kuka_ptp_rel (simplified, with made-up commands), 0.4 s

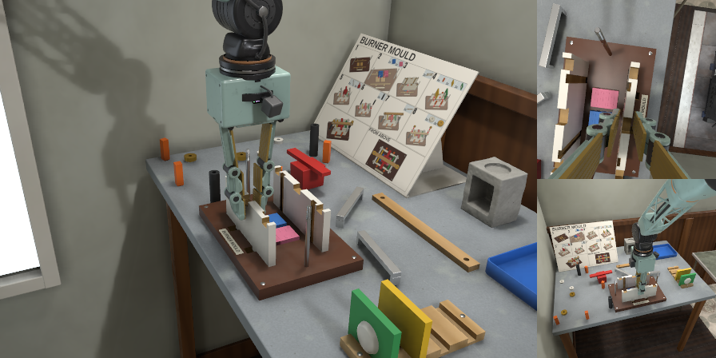R joints -4 49 88 -1 44 94, 902 55 96, 0 -1 -100, -100 -1 0, 26. Torso joints 123. Base. Camera 580 -729 571, 37 81 -45, 91 -41 0

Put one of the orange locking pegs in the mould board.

PTP_REL {A1 0.00, A2 -0.79, A3 -0.16, A4 0.01, A5 0.93, A6 -0.02}
